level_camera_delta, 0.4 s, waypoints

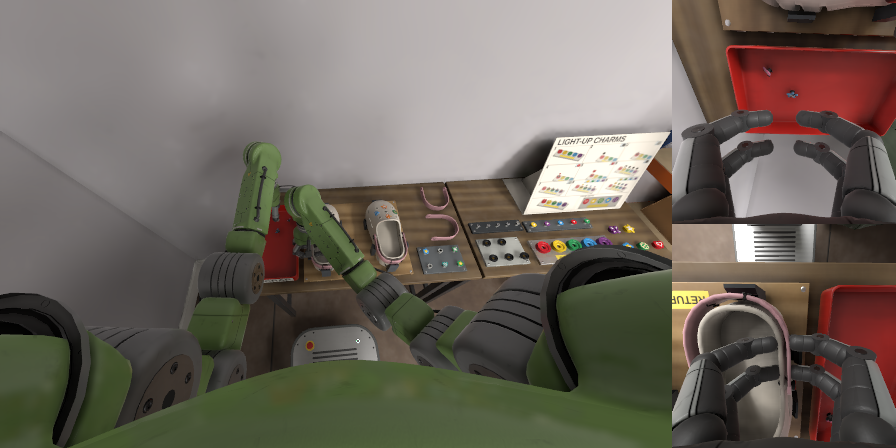R -81 718 301, 1 99 -14, -99 0 -11, 9, tips 17 -13 129, 18 12 129, -18 13 129, -18 -11 130. L -225 664 430, -14 99 -1, 8 0 -100, 22, tips 19 19 131, 18 -19 130, -18 -19 131, -18 19 131. Base. Head -5 60. Camera 778, 0 87 50, 100 0 0

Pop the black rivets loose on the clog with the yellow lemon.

R500500500500500500491t501504498i500493497m500493497r500507497 L503501497500500498496t500497499i500504499m500504498r500496498 B500500500 E501500
